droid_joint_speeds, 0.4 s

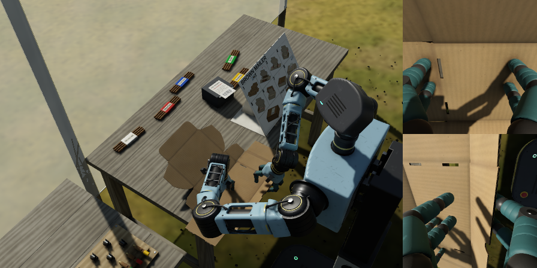R joints 82 24 -123 129 40 -77 -60, 317 -63 53, 35 0 -94, -94 1 -35, 42, tips 19 -28 131, 19 30 131, -19 30 131, -19 -28 131. L joints 65 25 -95 88 67 -74 156, 444 70 15, 0 0 -100, -1 -100 0, 100, tips 19 58 131, 19 -58 131, -19 -59 131, -19 58 131. Torso joints 730. Base. Camera -124 867 1495, 42 -52 -75, -81 -58 -6

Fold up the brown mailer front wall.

[0.13, 0.11, 0.14, -0.30, 0.44, 0.24, -0.50, 0.75, 0.000, 0.000, 0.000, 0.000, -0.006, 0.001, 0.000, -0.003, 0.001, 0.000, 0.000, 0.000, 0.00, 0.00, 0.00, 0.00, 0.00, 0.00, 0.00, 0.10, 0.000, 0.003, 0.000, 0.000, 0.000, 0.000, 0.000, 0.003, 0.002, 0.000, 0.002, 0.001, 0.000, 0.000, 0.000, 0.000]
